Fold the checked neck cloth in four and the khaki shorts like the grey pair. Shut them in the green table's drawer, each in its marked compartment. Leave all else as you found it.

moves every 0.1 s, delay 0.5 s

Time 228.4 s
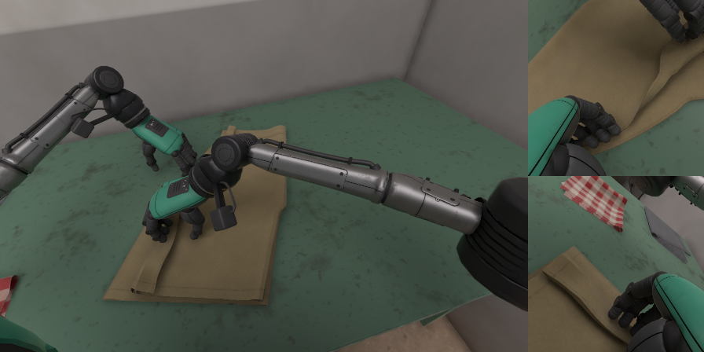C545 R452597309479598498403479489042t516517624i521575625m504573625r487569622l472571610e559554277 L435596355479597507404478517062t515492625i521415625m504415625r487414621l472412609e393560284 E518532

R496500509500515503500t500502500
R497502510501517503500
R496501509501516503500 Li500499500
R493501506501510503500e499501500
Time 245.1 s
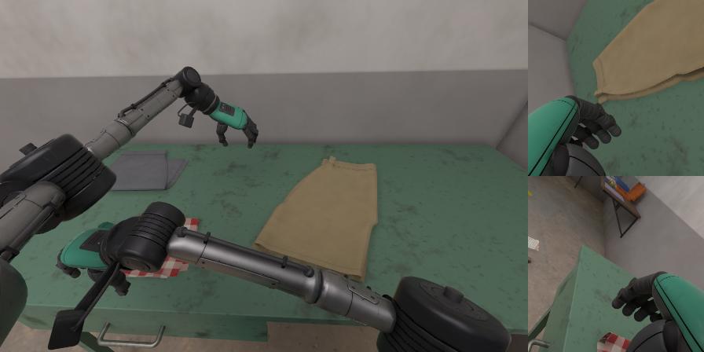C538 R428595302471595509409469527071t516504624i521589625m504589625r487590622l473592608e546575275 L477588405499594533400497504059t515490624i521416625m504416625r487415622l472413609e432550317 E518532

hold
hold
hold
hold
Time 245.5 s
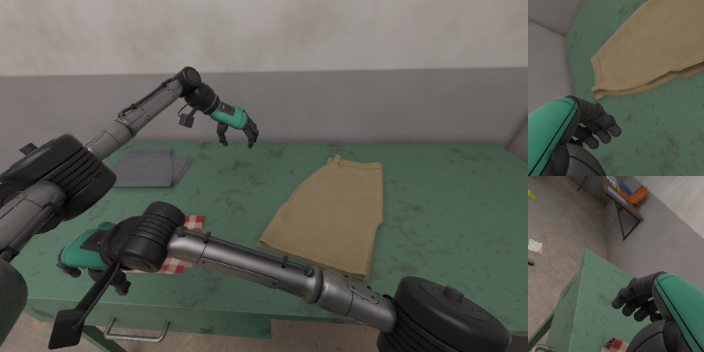C538 R427595301470595509409469527071t516504624i521589625m504589625r487590622l473592608e543575272 L477589404498595532400497504059t515490624i521416625m504416625r487415622l472413609e429549313 E518532

hold
hold
E490505
E466517
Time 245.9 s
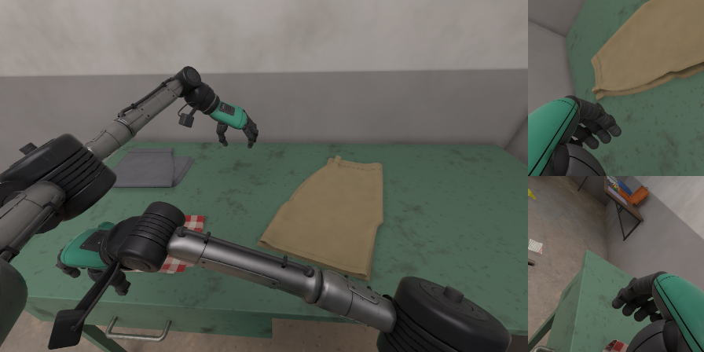C538 R427595302471595509409469527071t516504624i521589625m504589625r487590622l473592608e544575274 L477589404498595533400497504059t515490624i521416625m504416625r487415622l472413609e430549315 E518532

E437530
E420538
E426535
E451524
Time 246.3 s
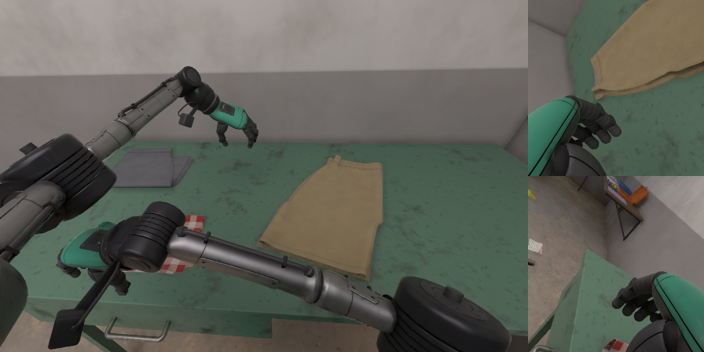C538 R427595301470595509409469527071t516504624i521589625m504589625r487590622l473592608e544575273 L477589404498595532400497504059t515490624i521416625m504416625r487415622l472413609e430549314 E518532

hold
hold
hold
hold
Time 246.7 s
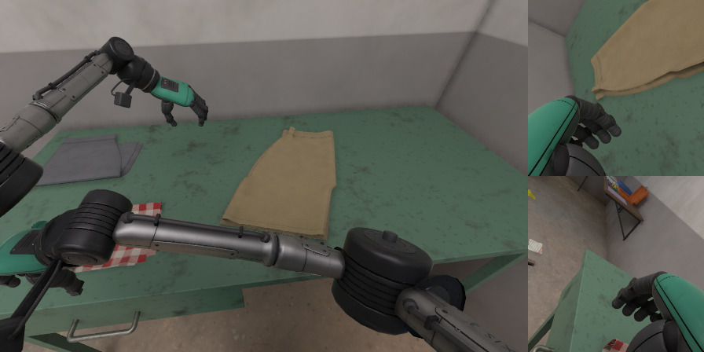C543 R415593287469595503405469509071t516504624i521589625m504589625r487590622l473592608e535573281 L444587397492595532401497485059t515490624i521416625m504416625r487415622l472413609e415547300 E507537

hold
hold
R504500502500501500500t499506500i500496500m500496500r500496500l500496501 Lt500496500i500504500m500504500r500504500l500505500
R509500505500502500500t499507500i500491500m500495500r500491500l500491501e509495508 L501500500499499499500i500502500m500501500r500505500
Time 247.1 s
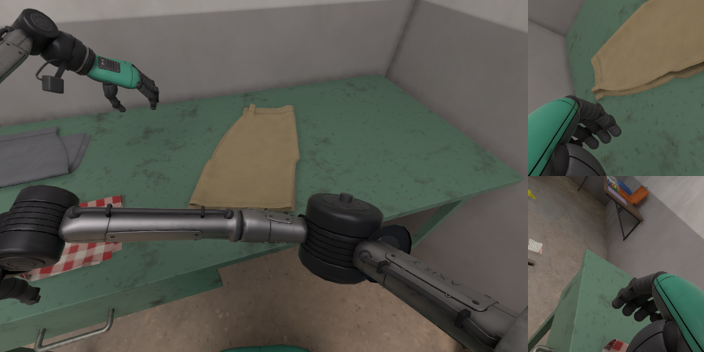C548 R406591272469595498405469493071t516504624i521589625m504589625r487590622l473592608e526572287 L417585386487595530405497468059t515490624i521416625m504416625r487415622l472413609e404546285 E497542

R514499509500504499500t500507500i500495500m500495500r500495500l500495500e514490513 L502500499499498499500t501487499i500506500m500503500
R517499512500505499500t500506500i500495500m500495500r500495500l500496500e517486516 L503499499498497499500t500499500i500501500m500501500
R521500514499506498500i500497500m500495500r500497500l500498500e521483518 L503500499498496499500t501492499i500506499m500504499
R525500516499507498500i500498500m500499500r500497500e525486516 L504500500497496498500t500504500i501500500m500502500
R529500520499509498500t500510500i500495500m500498500e528494511 L504501499497496498500i500499500
R532499523499510498500t500502500i500499500m500499500 L506500499497495498500
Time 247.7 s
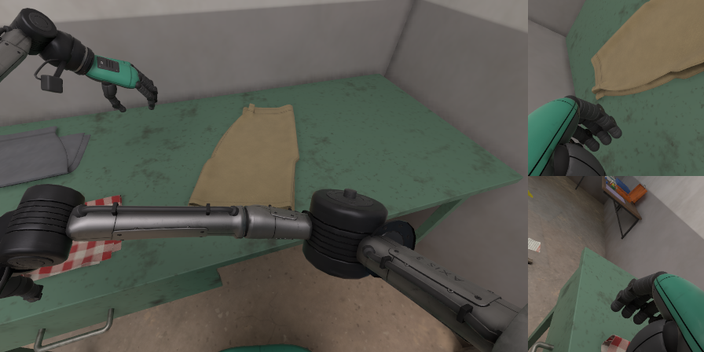C548 R409591274469595499405469495060t515509624i521583625m504585625r487584622l473585610e528571289 L417585386488595529405497467054t515487624i521419625m504418625r487419622l472418609e404546285 E497542

R535499525499511498500t500506500i500496500m500497500 L507501499497494498500
R537500526499511497500t500495500i500501500m500499500 L507501499496494497500
R538500528499511497500 L508502500496494497500
R537500529499511497500i500502500 L509503500496494497500
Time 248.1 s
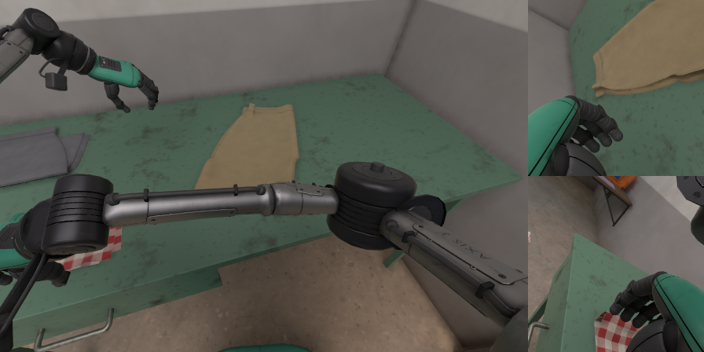C548 R418591280471596501404471504051t515514624i521580625m504581625r487580622l473582609e536565295 L418585386488596525407498463046t515482624i521422625m504421625r487420622l472418609e404546285 E497542

R536500529499512497500 L510503500496494497500
R536500529499512497500 L510503500496494497500
R536500530499512497500e530494500 L510503500496494497500
R535500530499511497500 L510504500496494497500
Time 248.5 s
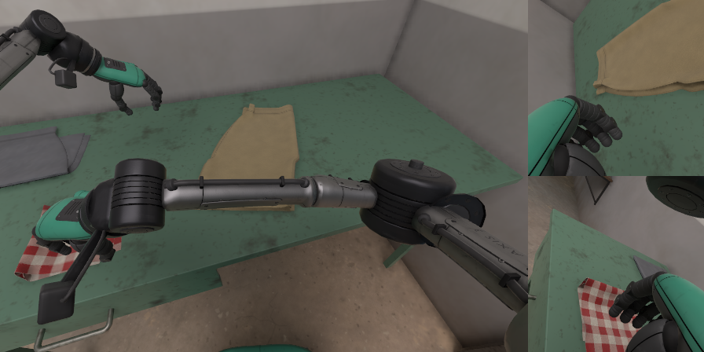C548 R432591291475597504405474520046t515517624i521578626m504579625r487580622l473582609e549566298 L420586385490598519411500455050t515485624i521421625m504421625r487420622l472418609e405546286 E497542

R534500530500511497500 L510504500496494497500
R534500530500512497500 L511504501496494497500
R534500531499512497500 L512504501496494497500
R534500531499512497500 L512504501496494498500
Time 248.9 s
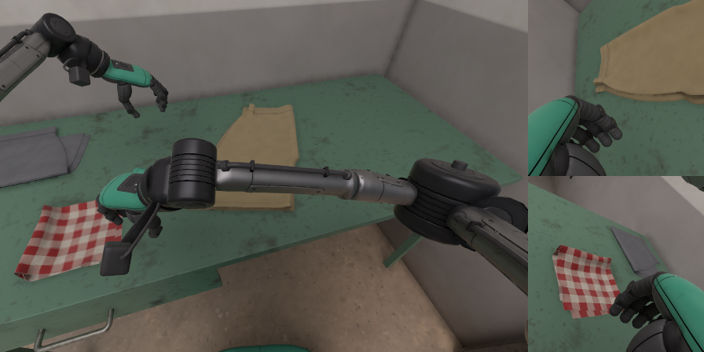C548 R448591303479598506409478536050t515514624i521579625m504579625r487580622l473582609e562566298 L425588385493599513415500448050t515485624i521421625m504421625r487420622l472418609e406547286 E497542

R533501532499511497500 L511504500496493498500
R532500532499512498500 L512504500497493497500
R532501532499513498500e518493496 L513505500497492497500
R533501533499513498500 L514506501498490498500
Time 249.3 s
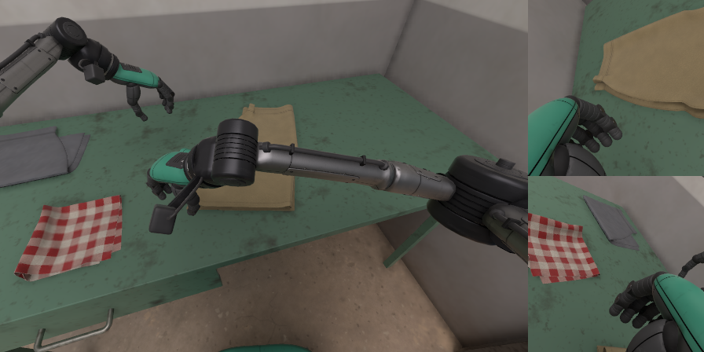C548 R462591315484598508416482551050t515514624i521579625m504579625r487580622l473582609e574564296 L429589385496600507420501440050t515485624i521421625m504421625r487420622l472418609e407547287 E497542

R535502536498514499500 L516506501499488499500
R537503539497515499500 L517506501500487499500
R538505540497515499500 L519506501500486499500
R538505542498514499500 L520507501500486499500
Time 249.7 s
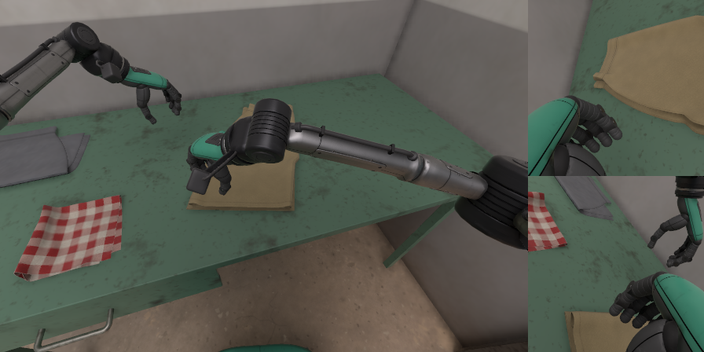C548 R476592329488599509425485564050t515514624i521579625m504579625r487580622l473582609e582563294 L434591385499600501426500433050t515485624i521421625m504421625r487420622l472418609e409548288 E497542

R538507543498515500500 L522508502500486500500e501500500
R537509543498515500500 L523508502500486500500
R536510542498515499500 L523509502500486499500
R534512541498515499500e497497503 L522511502499486499500
